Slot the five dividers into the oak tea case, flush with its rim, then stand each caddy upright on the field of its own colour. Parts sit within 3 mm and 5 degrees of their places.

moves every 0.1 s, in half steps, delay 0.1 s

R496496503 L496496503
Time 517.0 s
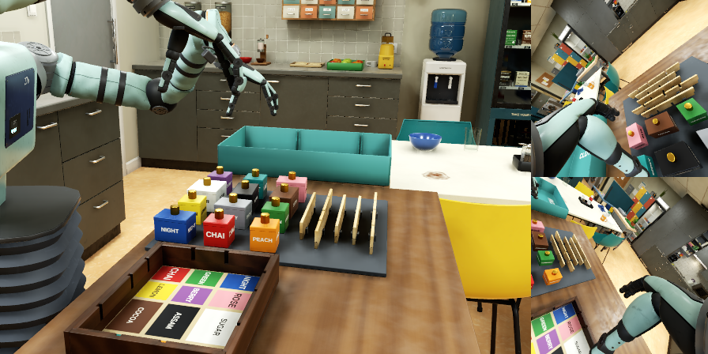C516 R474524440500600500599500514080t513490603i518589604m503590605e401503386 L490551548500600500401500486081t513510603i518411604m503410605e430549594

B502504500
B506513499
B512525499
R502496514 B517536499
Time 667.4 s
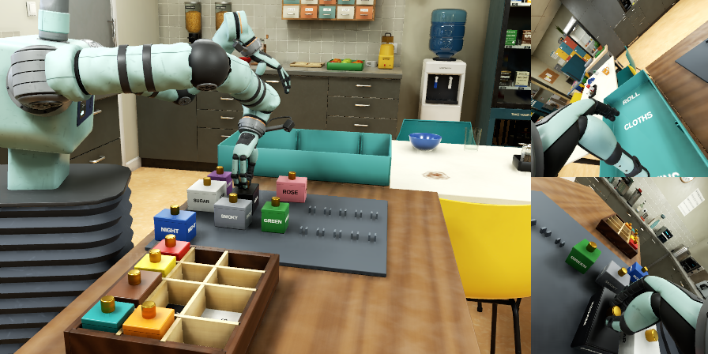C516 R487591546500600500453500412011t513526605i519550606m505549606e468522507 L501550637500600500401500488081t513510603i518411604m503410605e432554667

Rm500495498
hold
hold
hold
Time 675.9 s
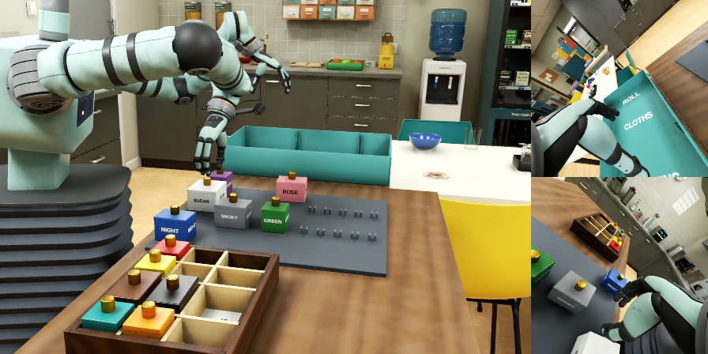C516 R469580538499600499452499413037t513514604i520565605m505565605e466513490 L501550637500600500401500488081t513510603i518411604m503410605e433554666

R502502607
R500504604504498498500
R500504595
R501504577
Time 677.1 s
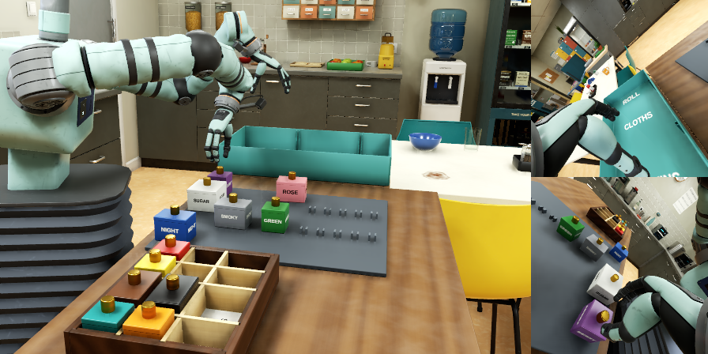C516 R470583576500600500454500411037t513514604i520565605m505565605e463518531 L501550637500600500401500488081t513510603i518411604m503410605e433554666

hold
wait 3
R497500495
R497500493
R497498495
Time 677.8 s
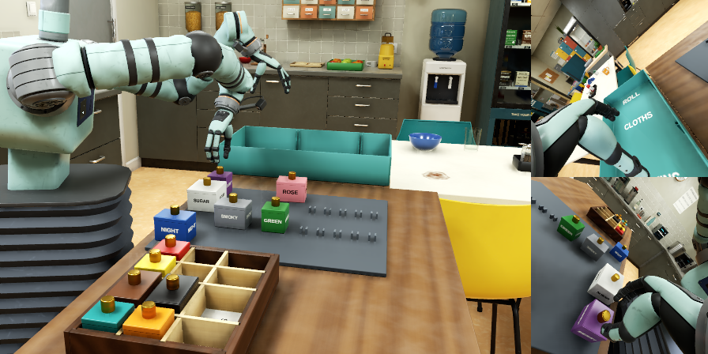C516 R470584575500600500454500411037t513514604i520565605m505565605e463519531 L501550637500600500401500488081t513510603i518411604m503410605e433554666

hold
hold
R497506499t500502500i500499500m500498500
R497514499t500505500i500495500m500495500
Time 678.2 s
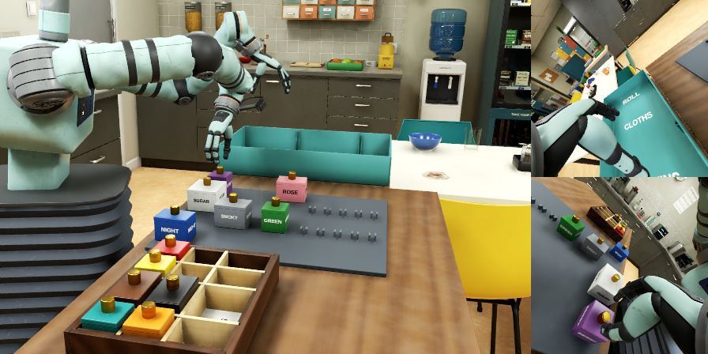C516 R470584575500600500454500411037t513515604i520565605m505565605e463519530 L501550637500600500401500488081t513510603i518411604m503410605e433554666

R497522499
R497526499t500504500i500495500m500495500
R498522496t500504500i500495500m500495500
R498514496t500504500i500495500m500495500
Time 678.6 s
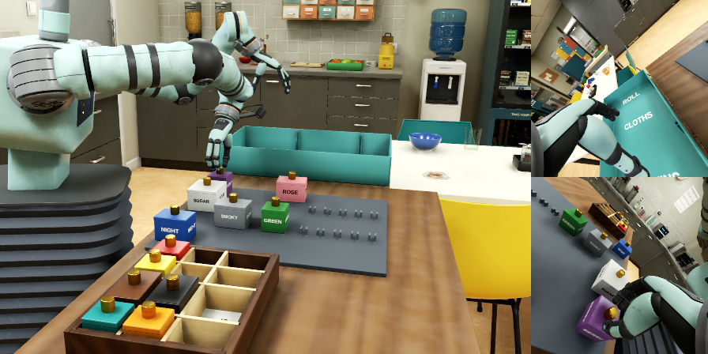C516 R470590575500600500454500411027t513519604i520559605m505559605e463522531 L501550637500600500401500488081t513510603i518411604m503410605e433554666

Rt500504500i500495500m500495500
Rt500504500i500495500m500495500
Rt500504500i500495500m500495500
Rt500504500i500495500m500495500
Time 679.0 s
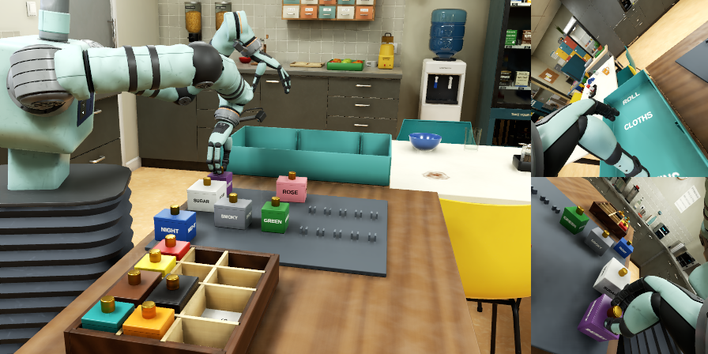C516 R470591575500600500454500411016t513524605i520553605m505553605e463524531 L501550637500600500401500488081t513510603i518411604m503410605e433554666

Rt500504500i500495500m500497500
Rt499506500i498497500m499495499
Rt499511498i498493498m499493497
Rt498513497
